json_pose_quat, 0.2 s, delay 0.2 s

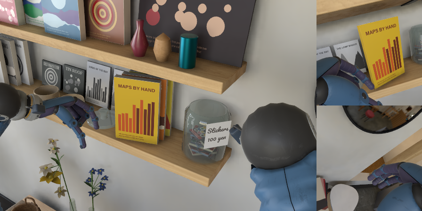R 630 54 127, 0 0 -100, 100 0 0, 116, tips 15 -27 139, 23 111 142, 6 111 142, -11 111 137. L 309 512 66, 59 -14 -79, -57 -77 -29, 34, tips 15 -5 144, 15 -74 142, 7 -35 80, -9 -31 71. Camera 311 -241 551, 21 86 -47, 97 -22 4
{"right": {"position": [0.630, 0.054, 0.127], "rotation": [0.000, -0.707, -0.707, 0.001], "gripper": 0.116, "thumb": [0.015, -0.027, 0.139], "index": [0.023, 0.111, 0.142], "middle": [0.006, 0.111, 0.142], "ring": [-0.011, 0.111, 0.137]}, "left": {"position": [0.309, 0.512, 0.066], "rotation": [0.041, -0.885, 0.338, -0.318], "gripper": 0.034, "thumb": [0.015, -0.005, 0.144], "index": [0.015, -0.074, 0.142], "middle": [0.007, -0.035, 0.080], "ring": [-0.009, -0.031, 0.071]}}

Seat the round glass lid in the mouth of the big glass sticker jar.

{"right": {"position": [0.630, 0.055, 0.127], "rotation": [0.001, -0.707, -0.707, 0.002]}, "left": {"position": [0.296, 0.543, 0.066], "rotation": [0.054, -0.893, 0.209, -0.396], "gripper": 0.030, "thumb": [0.014, -0.009, 0.144], "middle": [0.007, -0.034, 0.081], "ring": [-0.009, -0.032, 0.071]}}
